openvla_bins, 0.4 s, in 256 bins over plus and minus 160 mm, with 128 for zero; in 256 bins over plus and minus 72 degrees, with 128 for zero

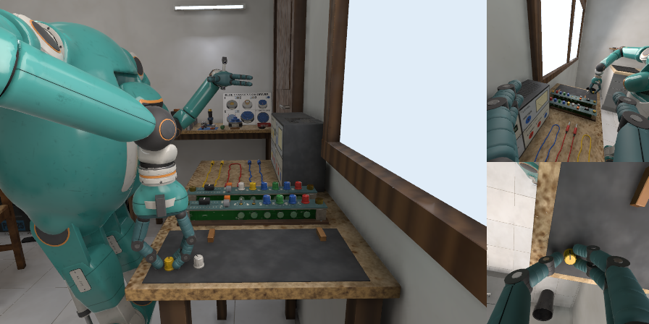R -137 174 523, 3 97 24, 96 -9 26, 14, tips 0 -16 146, 12 15 147, -12 16 146. L -48 -297 1062, 28 30 -91, -96 4 -28, 126, tips 0 75 145, 12 -74 147, -12 -74 147. Base. Camera 314, -2 -97 -25

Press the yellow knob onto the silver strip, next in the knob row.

128 128 128 128 128 128 0 128 129 128 128 124 128 128 124 128 128 128 128 128 128 128 255 128 128 128 128 128 128 128 128 128 128 128 128
